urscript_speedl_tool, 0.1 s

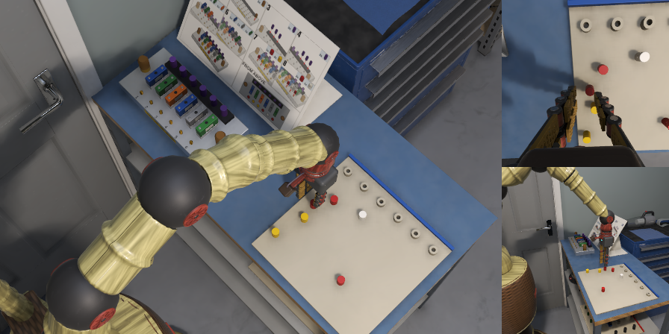R 95 1591 618, 0 100 0, 68 0 -73, 30. Camera 1658, -3 92 40, 100 3 0

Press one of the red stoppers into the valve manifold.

speedl(in_tool([0.004, 0.025, 0.007, 0.00, 0.00, 0.00]), a=5)
rq_move(196)
